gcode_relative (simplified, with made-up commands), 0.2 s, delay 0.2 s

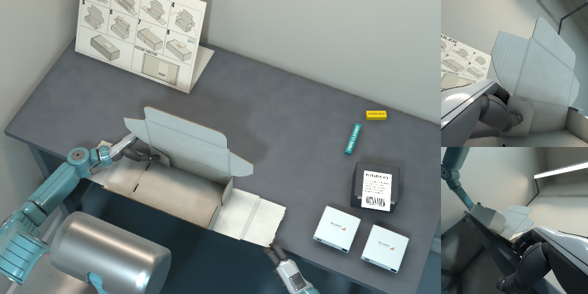R 489 -179 782, 39 67 -62, 31 54 78, 59, tips 15 7 124, 21 83 126, 3 79 124. L 583 254 848, 25 -92 -30, -89 -9 -45, 1, tips 15 -40 123, 19 -59 125, 5 -54 121. Base. Camera -143 -414 2454, 44 28 -85, 51 -86 -1

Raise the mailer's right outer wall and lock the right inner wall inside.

T1 G91 G1 X3.6 Y17.2 Z30.7 A0.1 B1.2 C4.4 S66.9
T1 M100 (index) -0.9 0.5 0.0
T1 M100 (middle) 0.2 1.3 0.2
T2 G91 G1 X0.0 Y0.0 Z0.0 A0.0 B0.0 C0.0 S0.0
